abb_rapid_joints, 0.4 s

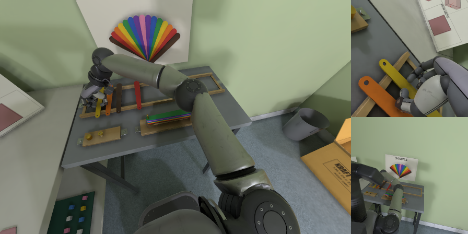R joints 103 5 86 54 -56 -65 -38, 552 147 11, 0 0 -100, 11 99 0, 7, tips 15 25 90, 15 52 92, 6 37 54, -8 33 49. Torso joints 523. Base. Camera 121 -26 388, 58 -21 -79, -34 -94 0
MoveAbsJ [102.7,4.5,86.2,54.1,-56.3,-65.2,-38.1], vmax, fine, tool0;
g_MoveTo 7.1;
Set_thumb [14.7,24.6,90.3];
Set_index [15.1,52.0,92.0];
Set_middle [5.6,36.7,54.0];
Set_ring [-8.1,33.5,48.9];
Set_torso [522.8];
Set_base [0.0,0.0,0.0];

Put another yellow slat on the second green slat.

MoveAbsJ [111.1,16.3,83.7,73.9,-61.5,-59.7,-15.6], vmax, fine, tool0;
g_MoveTo 0.0;
Set_thumb [15.2,28.9,88.3];
Set_index [15.8,47.0,89.7];
Set_middle [5.6,37.7,52.9];
Set_ring [-8.1,34.5,47.7];
Set_torso [523.7];
